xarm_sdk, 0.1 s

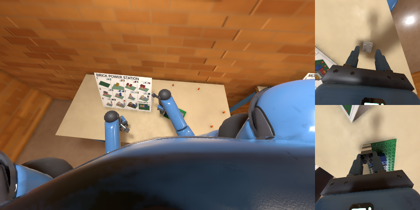R 396 -124 825, 1 0 -100, 75 -66 0, 30. L 339 195 797, 0 0 -100, -48 88 0, 47. Base. Camera 90 -13 1582, 42 -9 -90, -22 -98 0
right.set_servo_cartesian([396.5, -124.0, 824.9, 179.8, -0.2, 48.7])
right.set_gripper_position(275)
left.set_servo_cartesian([338.7, 194.9, 796.9, -179.8, 0.2, -151.2])
left.set_gripper_position(420)
base.move(0.0, 0.0, 0.0)

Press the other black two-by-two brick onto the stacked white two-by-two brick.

right.set_servo_cartesian([396.6, -124.0, 815.6, 180.0, -0.1, 48.8])
right.set_gripper_position(10)
left.set_servo_cartesian([339.0, 194.9, 796.7, -179.8, 0.2, -151.2])
base.move(0.0, 0.1, 0.0)
